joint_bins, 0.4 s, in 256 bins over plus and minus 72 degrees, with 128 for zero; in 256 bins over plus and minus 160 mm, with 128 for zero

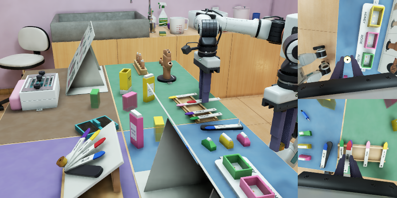R joints 99 40 -91 99 -83 94 -107, 469 -180 897, 0 0 -100, -24 -97 0, 17. L joints 124 32 -126 89 -60 75 133, 506 199 913, 0 0 -100, 100 -1 0, 25. Torso joints 272. Base. Camera 1124 647 1342, -42 -82 -40, -89 46 -1

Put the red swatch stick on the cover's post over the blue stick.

128 102 126 113 129 124 151 0 128 128 128 128 128 128 128 1 129 128 128 128
